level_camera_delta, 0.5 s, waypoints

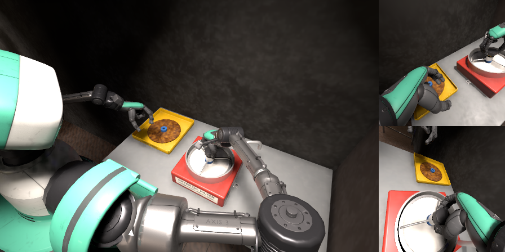R 69 645 522, 0 100 0, -35 1 94, 38, tips 14 20 124, 24 73 125, 6 74 125, -10 42 56, -22 42 51. L -214 598 641, 30 91 -29, -69 0 -72, 51, tips 15 -14 125, 23 -80 126, 7 -80 125, -10 -40 66, -21 -39 60. Base. Camera 804, -2 69 72, 100 2 0

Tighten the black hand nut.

R500501503501591499485t505534489i498484496m500483494r500502499l500500500 L500501500500500500501t500500500i500500500m500500500r500500500l500500500 B500500500
